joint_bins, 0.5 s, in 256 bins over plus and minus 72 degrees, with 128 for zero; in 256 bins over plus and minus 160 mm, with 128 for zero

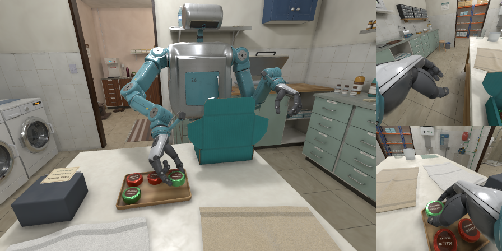R joints 56 29 -61 69 18 -44 105, 685 -202 60, 42 49 -77, 76 -65 1, 30, tips 15 14 125, 15 76 125, 6 43 68. L joints 10 15 7 134 13 -85 56, 479 280 174, 44 -43 -79, -77 -64 -8, 32, tips 15 -23 125, 21 -70 125, 4 -70 125. Torso joints 382. Base. Camera 1116 -210 384, -93 11 -35, 13 99 -2

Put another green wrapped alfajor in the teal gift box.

114 150 132 185 117 95 148 41 128 128 128 128 128 128 128 128 125 128 128 128 128 128 128 128 84 128 128 128 128 128 128 128 128 128 129 128 128 128
